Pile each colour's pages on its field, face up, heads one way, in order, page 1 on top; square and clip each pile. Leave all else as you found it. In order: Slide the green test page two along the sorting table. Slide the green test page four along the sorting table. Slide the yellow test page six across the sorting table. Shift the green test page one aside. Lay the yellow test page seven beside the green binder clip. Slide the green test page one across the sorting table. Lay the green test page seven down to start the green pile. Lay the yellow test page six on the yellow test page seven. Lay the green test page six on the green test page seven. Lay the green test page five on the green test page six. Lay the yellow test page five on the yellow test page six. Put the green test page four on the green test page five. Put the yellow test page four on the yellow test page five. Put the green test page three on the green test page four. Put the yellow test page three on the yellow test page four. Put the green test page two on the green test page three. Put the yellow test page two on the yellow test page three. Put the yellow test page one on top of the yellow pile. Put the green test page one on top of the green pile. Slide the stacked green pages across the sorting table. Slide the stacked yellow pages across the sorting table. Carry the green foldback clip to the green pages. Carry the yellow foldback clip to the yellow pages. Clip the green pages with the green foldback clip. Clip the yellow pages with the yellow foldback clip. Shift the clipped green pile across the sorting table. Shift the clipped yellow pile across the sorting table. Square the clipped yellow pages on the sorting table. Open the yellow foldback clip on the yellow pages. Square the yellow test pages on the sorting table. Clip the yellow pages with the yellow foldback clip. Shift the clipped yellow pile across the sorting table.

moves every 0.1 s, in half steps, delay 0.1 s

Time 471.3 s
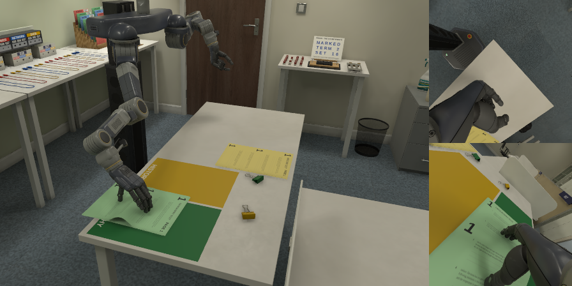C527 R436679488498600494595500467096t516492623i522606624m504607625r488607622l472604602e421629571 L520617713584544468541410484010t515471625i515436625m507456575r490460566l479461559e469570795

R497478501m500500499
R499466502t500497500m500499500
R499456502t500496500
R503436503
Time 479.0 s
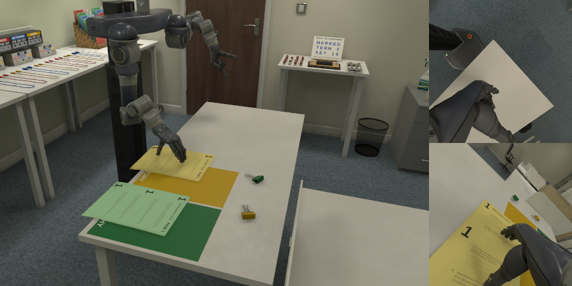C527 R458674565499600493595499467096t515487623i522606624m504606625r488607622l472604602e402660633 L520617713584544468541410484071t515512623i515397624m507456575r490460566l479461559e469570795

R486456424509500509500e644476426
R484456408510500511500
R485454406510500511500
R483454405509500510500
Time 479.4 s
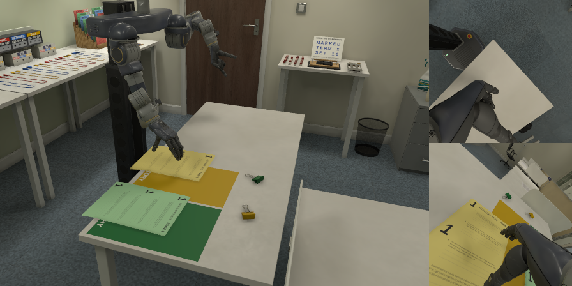C527 R455664551493600499594506467096t515488623i522606624m504606625r488607622l472604602e427655619 L521617713584544468541410484071t515512623i515397624m507456575r490460566l479461559e469570795

R482456413508500508500
R488472449504500506500
R497490483
R500498500
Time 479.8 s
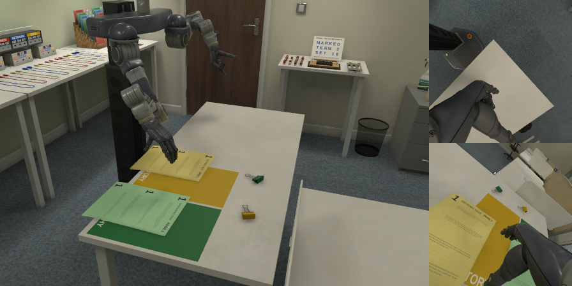C527 R452656534487599505594514468096t515488623i522606624m504606625r488607622l472604602e438644598 L520617713584544468541410484071t515512623i515397624m507456575r490460566l479461559e469570795

hold
hold
hold
hold
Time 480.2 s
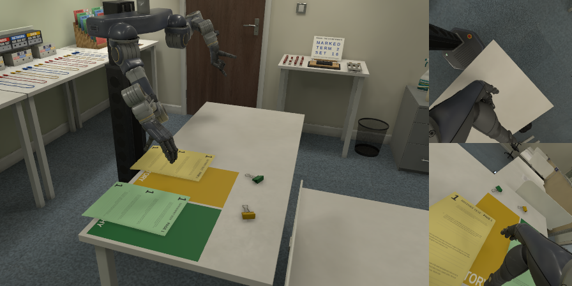C527 R452656534487599505594514468096t515488623i522606624m504606625r488607622l472604602e438643598 L520617713584544468541410484071t515512623i515397624m507456575r490460566l479461559e469570795

hold
hold
R498500504 L499498502
hold
R499500502
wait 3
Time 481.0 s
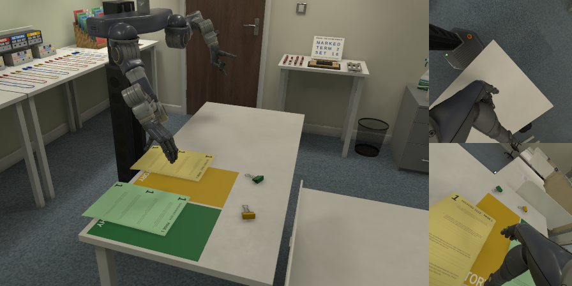C527 R452656534487599505594514468096t515488623i522606624m504606625r488607622l472604602e438644599 L521617713584544468541410484071t515512623i515397624m507456575r490460566l479461559e469570795

R498494499499502497500
R502482496497504497500
R505468493494506493500e498496490
R509452491491508490500e491498485
R509436489489512486500e491496481
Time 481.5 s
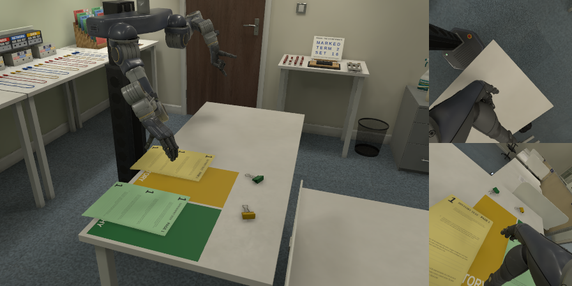C527 R453652533490599503593511465096t515488623i522606624m504606625r488607622l472604602e438643598 L521617713584544468541410484071t515512623i515397624m507456575r490460566l479461559e469570795

R513420490486514483500e489492475
R517406497486514478500e486490472
R518396504485512476500e481490468
R520390515483510475500e478488466
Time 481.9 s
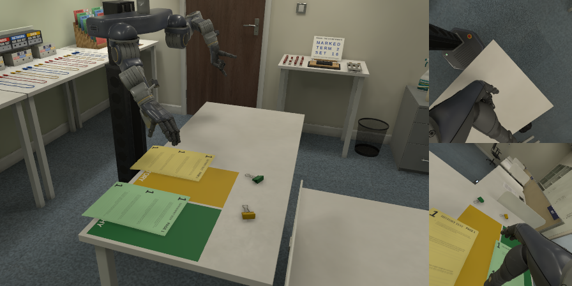C527 R457635531502600493589495456096t515488623i522606624m504606625r488607622l472604602e435642593 L521617713584544468541410484071t515512623i515397624m507456575r490460566l479461559e469570795

R523386528483506475500e475486463
R528386541484502473500e472482459
R533392554483498475500e468480458
R539402565484492477500e468476458
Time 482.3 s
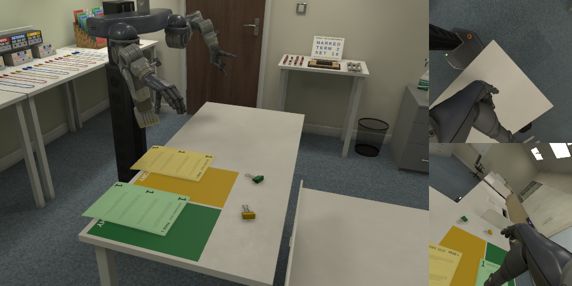C527 R464610536521596479584472453096t515488623i522606624m504606625r488607622l472604602e430638584 L521617713584544468541410484071t515512623i515397624m507456575r490460566l479461559e469570795

R546414575487486481500e469470456
R552426580489482486500e468462453
R555442583489480491500e468458453
R555460588491478496500e469454456 L497500501
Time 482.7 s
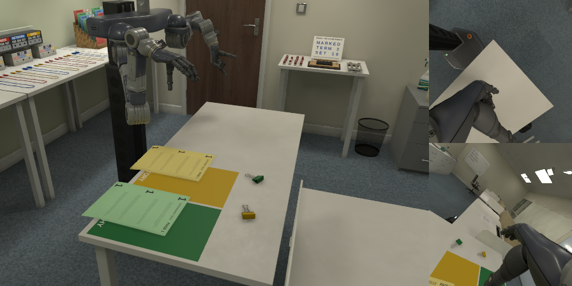C527 R474590552536589471583455465096t515488623i522606624m504606625r488607622l472604602e423631574 L521617713584544468541410484071t515512623i515397624m507456575r490460566l479461559e469570795

R553480589496476500500e468450458
R547498586500476504500e467448461
R540516583502478510500e468446464
R530532577505482513500e467444470
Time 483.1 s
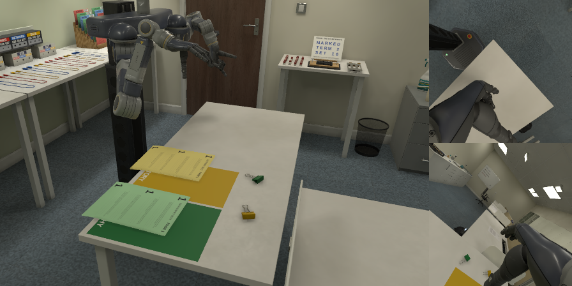C527 R486586571540588474587455482096t515488623i522606624m504606625r488607622l472604602e416620564 L520617713584544468541410484071t515512623i515397624m507456575r490460566l479461559e469570795

R518546567510486517500e466446474
R509554559511490520500e467446477
R500560550513494521500e469448482
R490562542514498522500e469452486
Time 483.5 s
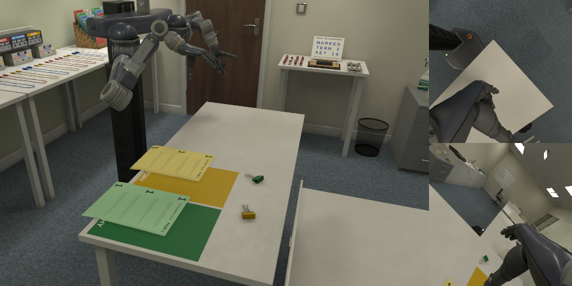C527 R491596587530594482594468490096t515488623i522606624m504606625r488607622l472604602e408607558 L520617713584544468541410484071t515512623i515397624m507456575r490460566l479461559e469570795

R484560532514502522500e472456490
R481556524514504522500e475460491
R479552519513504519500e477462497
R478544514510506517500e483472495
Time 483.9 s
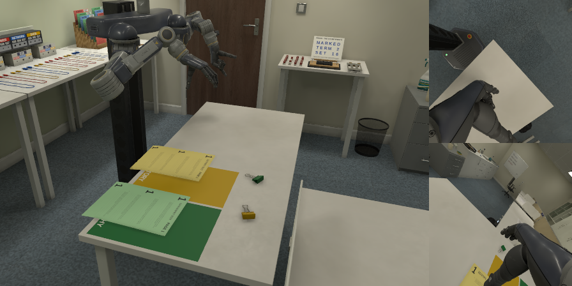C527 R487610595513599493598486487096t515488623i522606624m504606625r488607622l472604602e402597555 L520617713584544468541410484071t515512623i515397624m507456575r490460566l479461559e469571795

R481534509507506514500e488478497
R484524506507504510500e487484499
R489516504506502507500e491484500
R494508504503502503500
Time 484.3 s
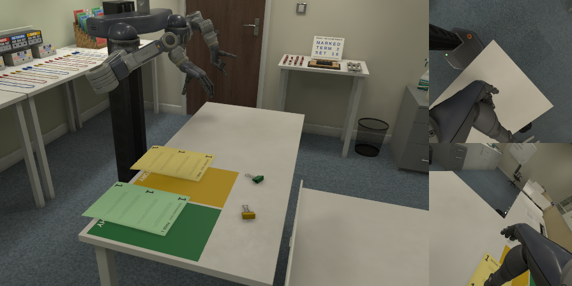C527 R483618598502600499598498482096t515488623i522606624m504606625r488607622l472604602e398592554 L521617713584544468541410484071t515512623i515397624m507456575r490460566l479461559e469570795

hold
hold
hold
Ri499500500
Ri498500500m500487501r500494501l500499500
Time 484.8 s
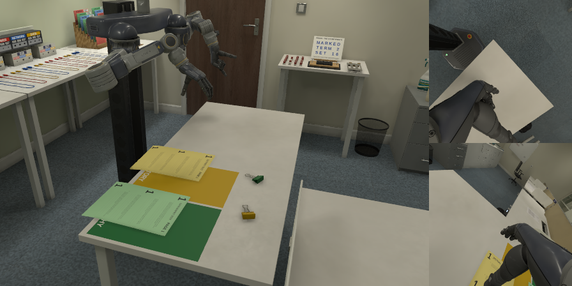C527 R483619598500600500598500481096t515488623i521606624m504606625r488607622l472604602e398590554 L520617713584544468541410484071t515512623i515397624m507456575r490460566l479461559e469570795

Ri496500500m500457488r500469498l502482507
Ri495499500m501442464r501439475l505451500
Rm502456455r502442449l507437474
Rm502479465r500466451l505455453
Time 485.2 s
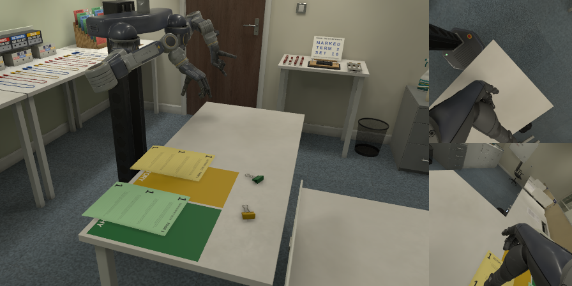C527 R483619598500600500598500481077t515488623i517606624m505554603r490558610l475569608e398591554 L520617713584544468541410484071t515512623i515397624m507456575r490460566l479461559e469570795

Ri499500500m501495485r500492471l502484458
Rm500498493r501500492l501499481
Rm500500495r501500498l500501495
Rr501500498l500500498
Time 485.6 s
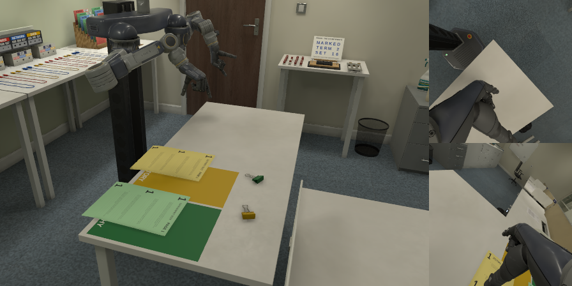C527 R483619598500600500598500481072t515488623i515605624m506544577r490539570l479538562e398591554 L520617713584544468541410484071t515512623i515397624m507456575r490460566l479461559e469570795

Rl500500498 L499498502497496501500
Rr500500498l501500499 L502498501496492500500
L504496500493488501500
Rr500501499 L505496498490482502500
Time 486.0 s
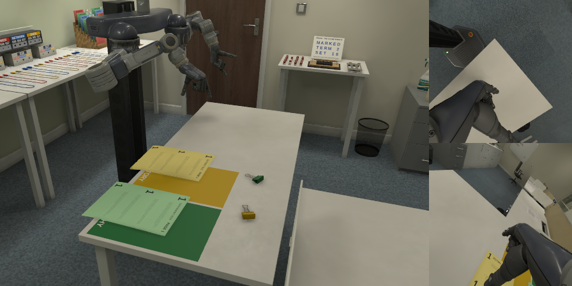C527 R483619598500600500598500481072t515488623i515605624m506544574r490539568l479539560e398591554 L521617713585543470542410488071t515512623i515397624m507456575r490460566l479461559e469570795

Rr500501499 L507494499486476502500
L510494498481472503500
L511494496479468504500e516512498
L511494496477464507500e522514494
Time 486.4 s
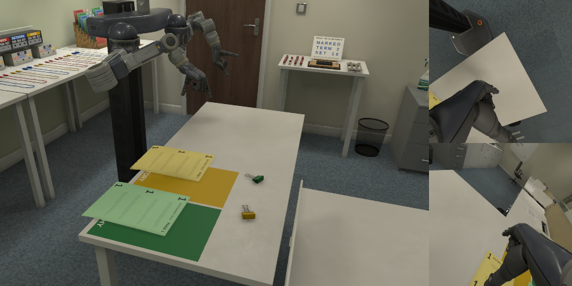C527 R483619598500600500598500481072t515488623i515605624m506544574r490540567l479539560e398591554 L523616713589543482544411508071t515512623i515397624m507456575r490460566l479461559e472571794

L511494496474458508500e525512493
L510496493470456509500e523516493
L510496491467452510500e523516493
L509496489467450511500e527512488
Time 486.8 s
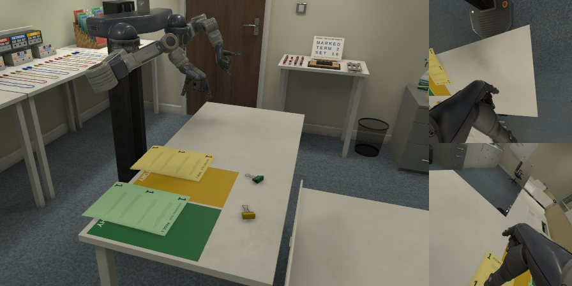C527 R483619598500600500598500481072t515488623i515605624m506544574r490540567l479539560e398590554 L526615712588547502542419540071t515512623i515397624m507456575r490460566l479461559e476574793

L510496487466448513500e529516489
L509496484463446514500e529514484
L506498481463444514500e529516489
L505498478462444516500
